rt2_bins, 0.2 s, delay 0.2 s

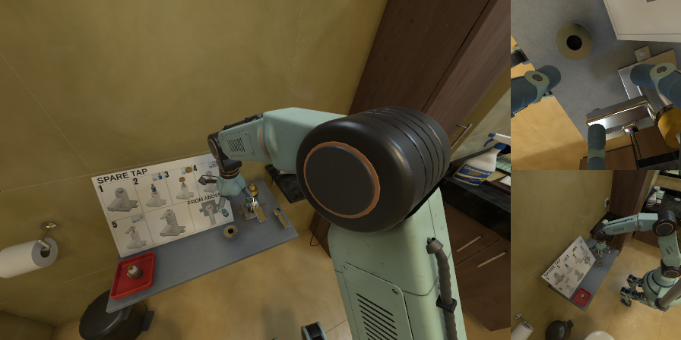R 467 153 152, 0 -1 -100, 68 -74 0, 67, tips 0 -42 146, 37 20 147, -35 22 146. Camera 61 187 632, 75 -21 -62, -27 -96 0

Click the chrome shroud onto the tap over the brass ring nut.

0 125 131 101 129 128 169 131 128 128 128 128 128 128 128 128 128
